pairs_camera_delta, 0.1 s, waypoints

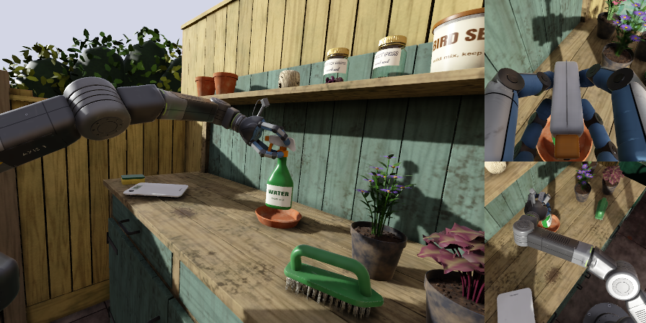R 128 -44 718, 84 49 -24, -54 69 -48, 37, tips 0 -23 146, 25 0 145, 1 30 146, -29 -1 145. Camera 288, 6 -99 -14

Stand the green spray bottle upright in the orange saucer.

position x=+3 y=-1 z=+2 rotation rx=+0.2 ry=+0.3 rz=-0.2 grip=-15 thumb thumb_x=+1 thumb_y=+15 thumb_z=-7 index index_x=-19 index_y=-10 index_z=-10 middle middle_x=-5 middle_y=-22 middle_z=-10 ring ring_x=+18 ring_y=+5 ring_z=-8
